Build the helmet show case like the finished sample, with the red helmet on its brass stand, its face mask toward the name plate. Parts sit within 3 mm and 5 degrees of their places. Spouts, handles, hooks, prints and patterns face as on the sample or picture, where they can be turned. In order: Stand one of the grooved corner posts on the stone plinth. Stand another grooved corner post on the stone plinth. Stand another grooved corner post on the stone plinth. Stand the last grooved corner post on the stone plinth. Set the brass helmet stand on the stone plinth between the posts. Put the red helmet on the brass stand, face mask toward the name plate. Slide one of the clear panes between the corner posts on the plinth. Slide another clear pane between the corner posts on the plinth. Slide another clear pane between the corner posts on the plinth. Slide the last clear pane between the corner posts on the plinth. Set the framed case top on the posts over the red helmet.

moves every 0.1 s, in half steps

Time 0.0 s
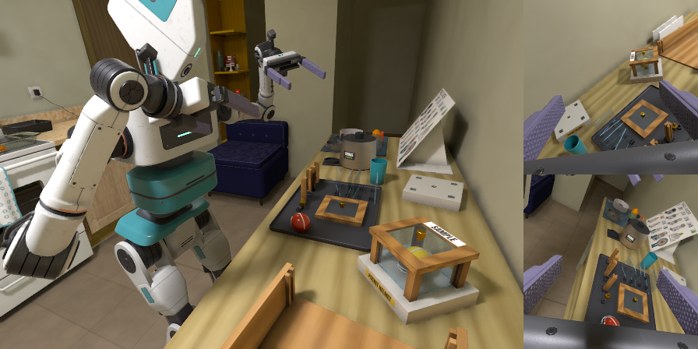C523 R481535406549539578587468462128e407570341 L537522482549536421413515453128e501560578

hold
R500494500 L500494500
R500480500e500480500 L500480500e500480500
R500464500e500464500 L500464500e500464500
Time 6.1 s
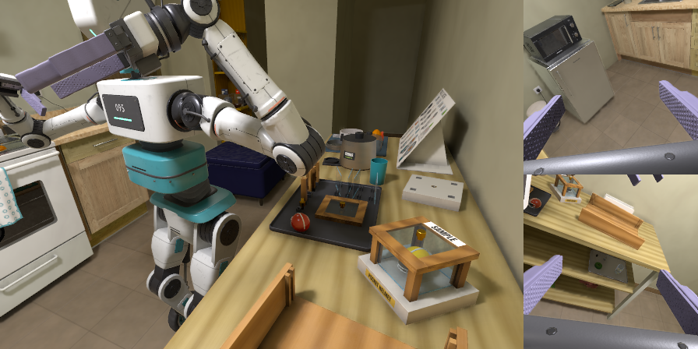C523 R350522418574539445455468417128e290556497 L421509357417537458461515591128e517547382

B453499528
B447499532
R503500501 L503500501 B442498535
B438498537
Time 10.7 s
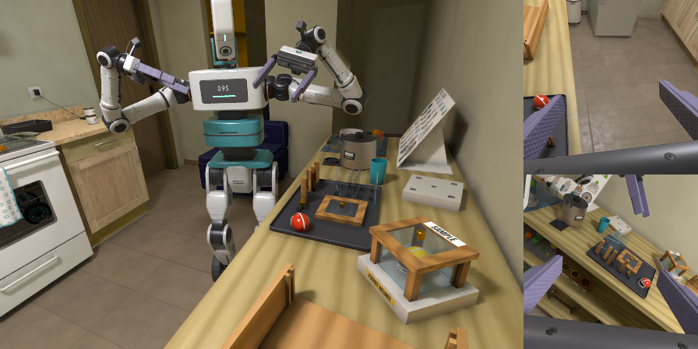C523 R431522496591540485498468405128e342556541 L507529469444558441418470549128e590547528

L469534498522492500500e483484466
L469534498521490498500e484480468
L470534500520490496500e485476469
L474534500519488494500e486470473
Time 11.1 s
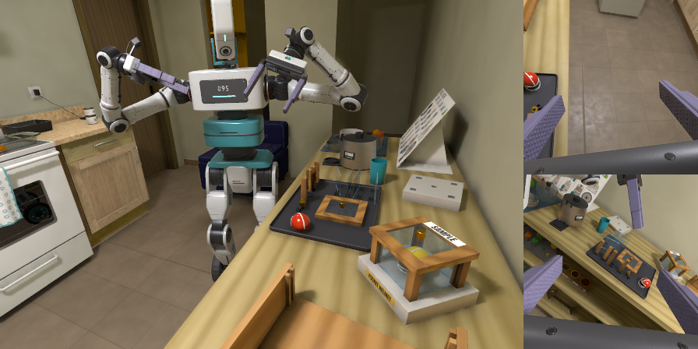C523 R431522496591540485498468405128e342556540 L500537468450569447414466537128e587543520

L478534500518486492500e484468472
L482532499516484491500e485468474
L487534499515482489500e485466476
Re500500500 L493532499512482488500e485462480
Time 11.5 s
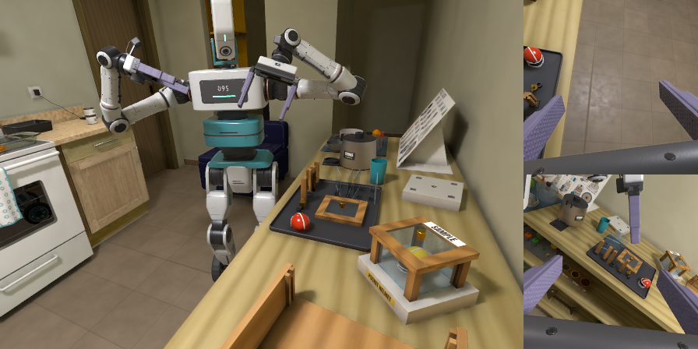C523 R431522496591539485498468405128e342556540 L496544468462578451407469521128e583535514

L501530497512480486500e487460484
L508528494509476485500e485458485
L513526495506474484500e486454488
L521522493504474483500e486452493
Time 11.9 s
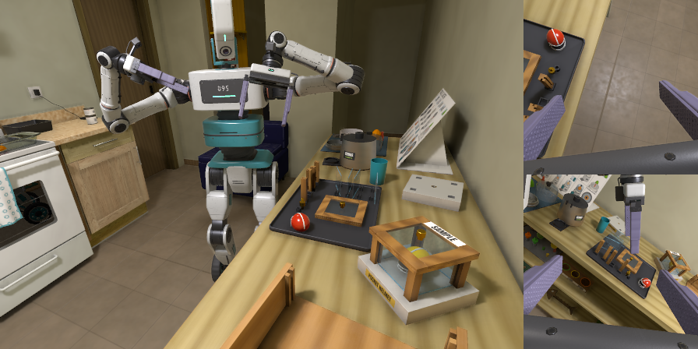C523 R431522496591539485498468405128e342556541 L499550467481585450402479502128e579526511

L527518491502474484500e488452498
L533514490500472485500e490452502
L538510488498470486500e491454504
L543506488496470484500e492456506
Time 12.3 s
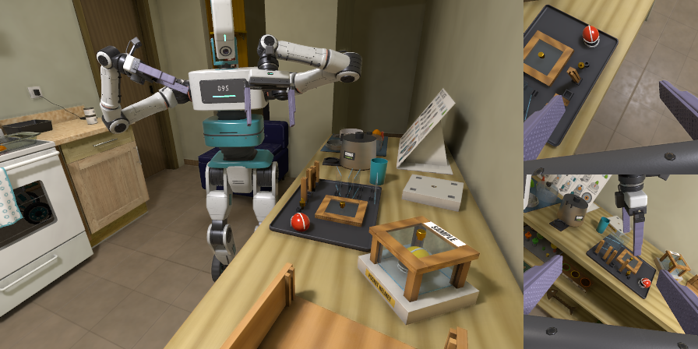C523 R431522496591539485498468405128e342556541 L506553464502585448403490480128e577515511

L545504489494470485500e491456508
L548498490492472486500e492458512
L550494490492472486500e495460513
L551492492491472489500e493464514
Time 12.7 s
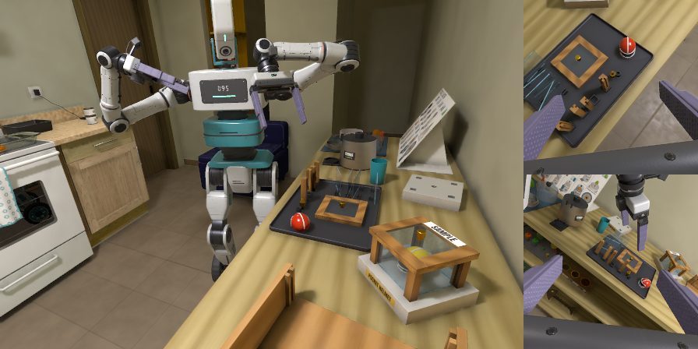C523 R431522496591539485498468405128e342556541 L517552462523581446409498459128e575506513

L549490492491474489500e495466515
L548490495490476491500e496470517
L546488496490476491500e498472516
L545486498490478491500e495474515
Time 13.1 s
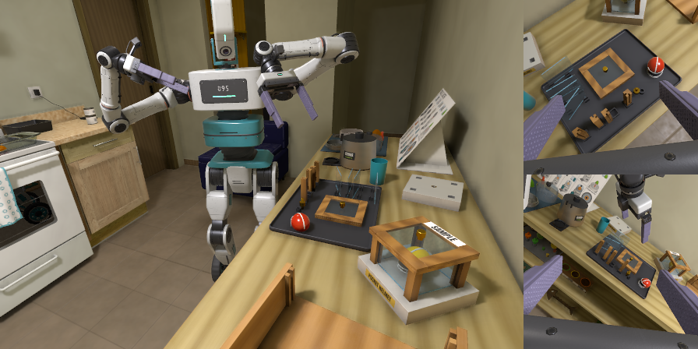C523 R431522496591539485498468405128e342556541 L528550461539574445418501443128e575499517

L539486499492482492500e497478514
L532488499493484494500e497480512
L530490500493486494500e496484510
L526490500494488496500e498488510
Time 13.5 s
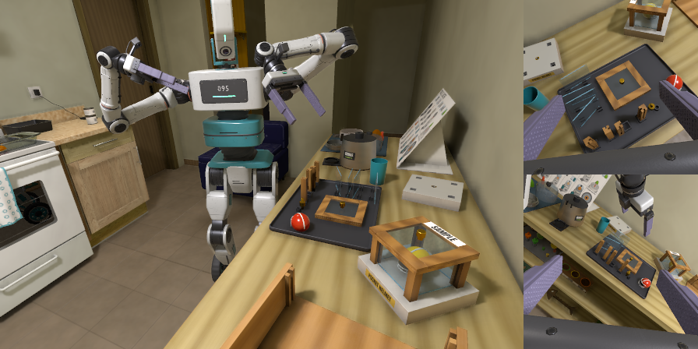C523 R431522496591539485498468405128e342557541 L535547461548569447425501433128e574495520

L518492501495490498500e499490507
L512496502497494499500e498492505
L506498500499498498500
hold
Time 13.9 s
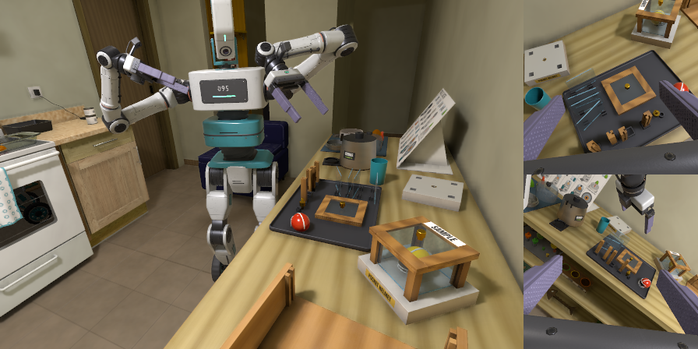C523 R431522496591539485498468405128e342556541 L538546461551568447428500431128e574493521

hold
L499504498500498500460
L495520489503492503460
L492538477508486508460
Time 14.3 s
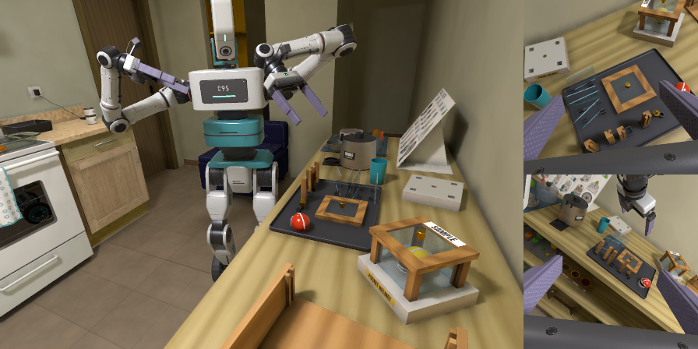C523 R431522497591539485498468405128e342556541 L537549459552570451431500428128e572493519

L487558464510480513500
L483574455511476515460
L482584451511474517460
L480590452511474517460e458528448
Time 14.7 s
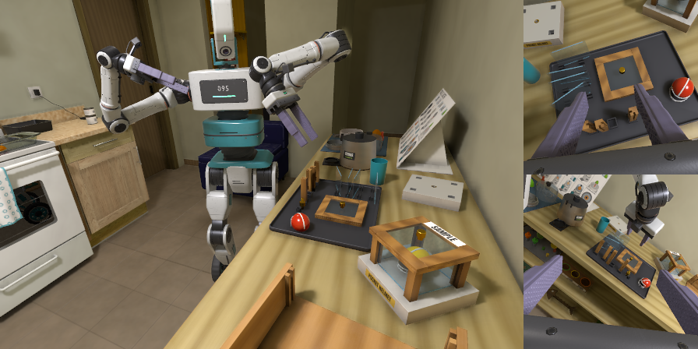C523 R431522496591540485498468405128e342556541 L533566449551579468446500416052e564498509

L482592458509476516471e463532455
L485588465505482513500e474538463
L491572480502490510500e485532476
L496550491500496504500
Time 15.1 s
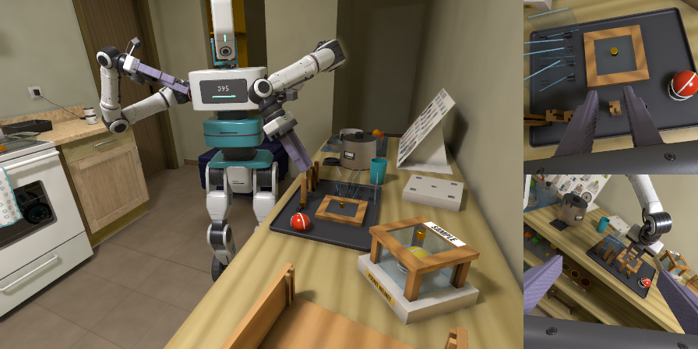C523 R431522496591540485498468405128e342556540 L531584443548585477457500410034e558505500

L498524496
hold
L500500500
hold
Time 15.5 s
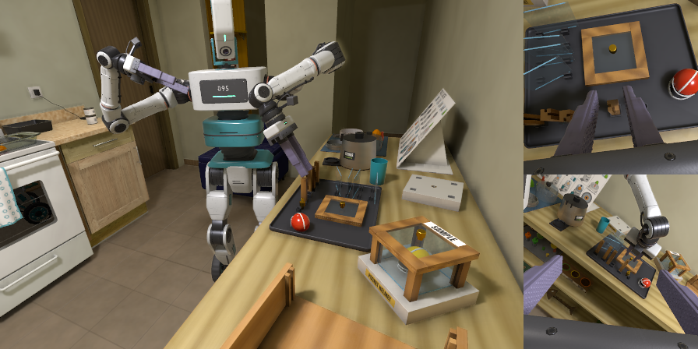C523 R431522496591539485498468405128e342556541 L531586443548585477457500410034e557506499

L500502500501500502500
L500518500
L500536500
L500546500
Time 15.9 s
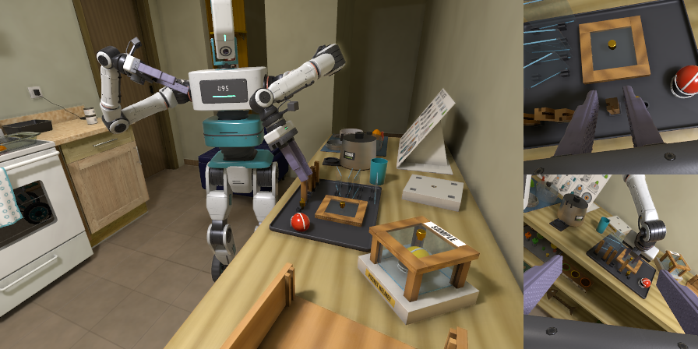C523 R431522496591539485498468405128e342556541 L531591443548585478457500410034e557508498

L498550501
L500542500e505532491
L500530500e508532494
L500516500
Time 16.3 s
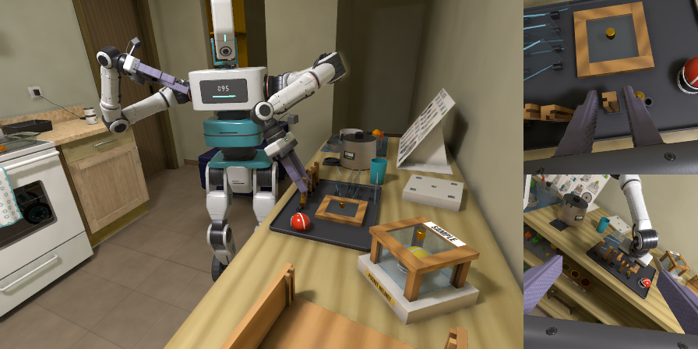C523 R431522496591540485498468405128e342557540 L531599443548585478457500410034e557514496

hold
hold
L500500500500500500466
hold
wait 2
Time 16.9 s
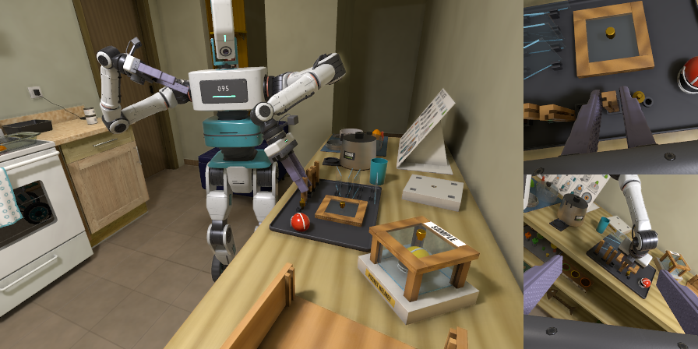C523 R431522496591539485498468405128e342557540 L531599443548585477457500410016e557515496

hold
hold
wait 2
L500474500
L504446498
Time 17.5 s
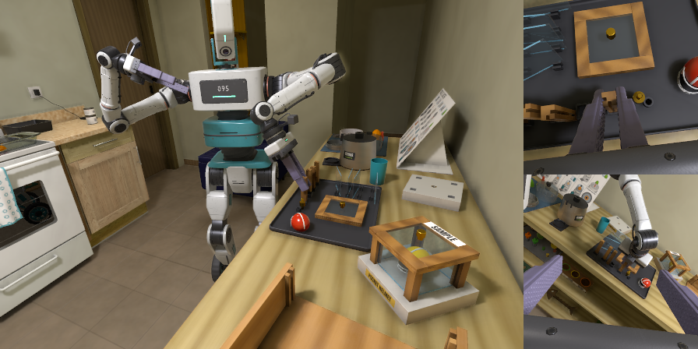C523 R431522496591539485498468405128e342557540 L531597443548585477457500410016e558514497

L514422498500502500500
L533414497500502500500
L560424494500502500500
L583444491500504500500
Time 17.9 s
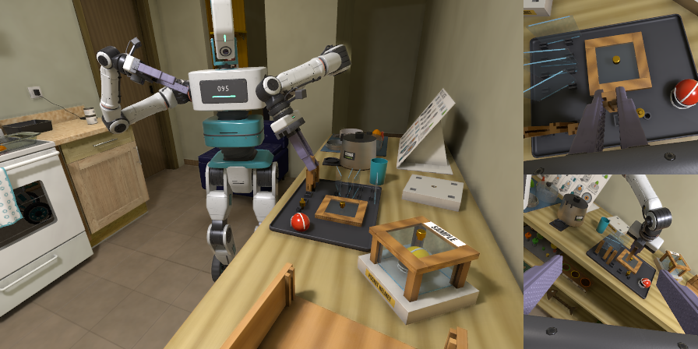C523 R431522496591539485498468405128e342557540 L538580442547585477456500410016e565508503

L597468487500504500500e557498548
L603484487499504498500
L605492486499506498500
L605500486499506498500
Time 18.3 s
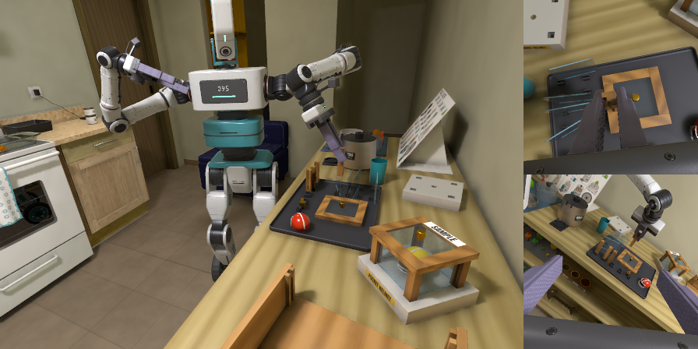C523 R431522496591539485498468405128e342557540 L560575439546585475452500412016e578511514

L605510486499506498500
L605514486499506498500
L604514489500504500500
L604516489500504500500
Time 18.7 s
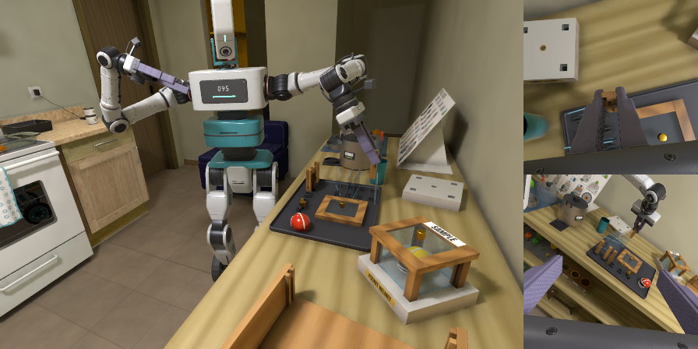C523 R431522496591539485498468405128e342557540 L584578437545585473449500414016e586517522

L603518487499506498500
L602520485499506498500
L602518485499506498500
L601520488499506498500
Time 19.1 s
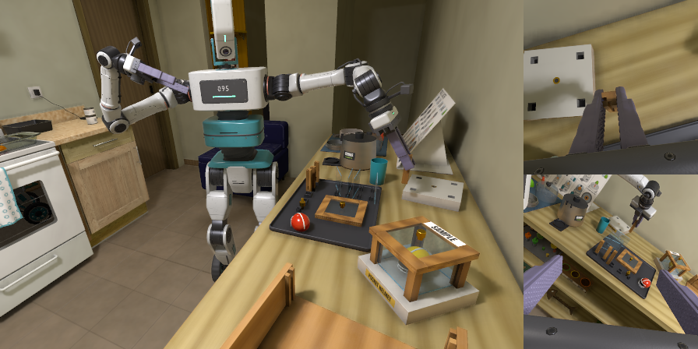C523 R431522496591539485498468405128e342557540 L607582433544585471445500417016e590522527

L601522488
L601522488498504501500
L594522486498506501500
L586522488499506498500
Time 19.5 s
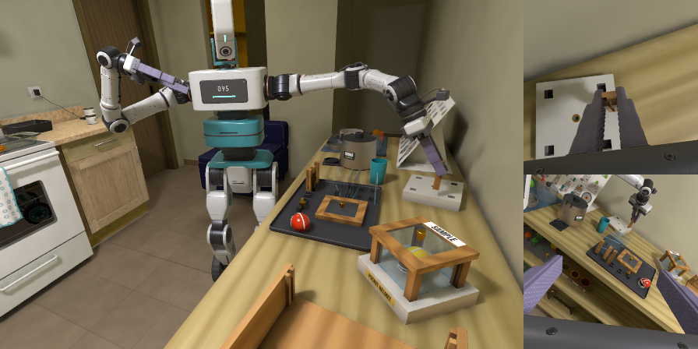C523 R431522496591539485498468405128e342557540 L629587431542585470442500419016e590525526

L559520490
L530518494
L509510496
hold
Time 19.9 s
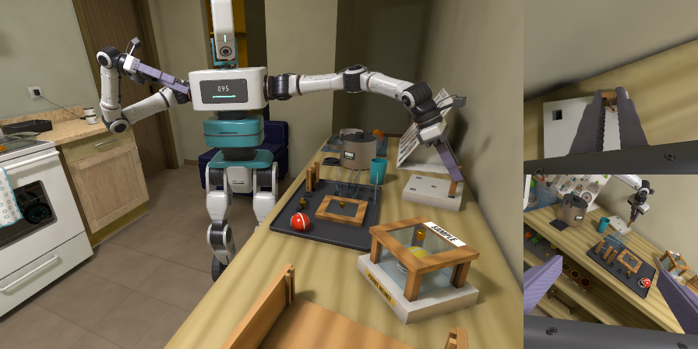C523 R431522496591539485498468405128e342557540 L638591430543585469441500419016e588527523

hold
hold
hold
L499508498
L499518498
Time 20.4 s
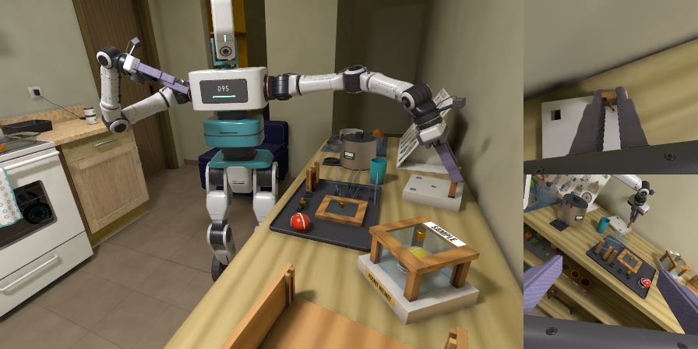C523 R431522496591539485498468405128e342557540 L638592430543585469441500419016e588527523

L499520498
L499516498
L500512500
hold
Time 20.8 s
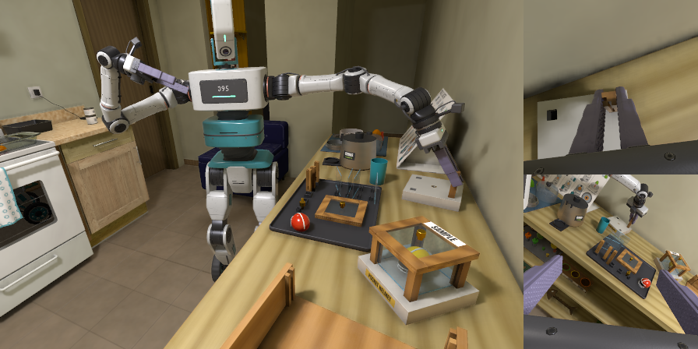C523 R431522496591539485498468405128e342557540 L638595429543585469441500419016e588528522

hold
hold
L500508500
L500516500
L500518500
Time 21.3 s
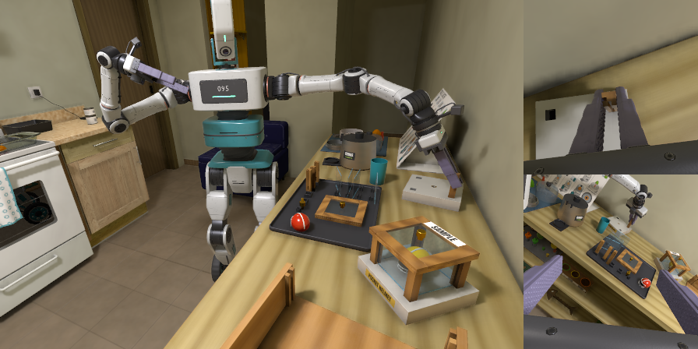C523 R431522496591539485498468405128e342557540 L638596429543585469441500419016e588528522

L498518501
hold
L500516500
L500516500502500504500
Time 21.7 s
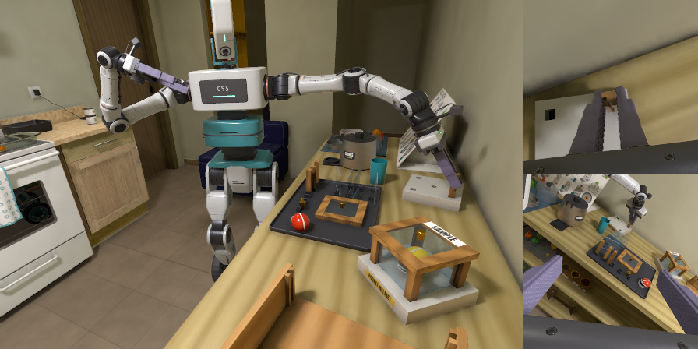C523 R431522497591539485498467405128e342557540 L638596430543584468441500419016e588528522

hold
hold
L500510500
L500504500
hold
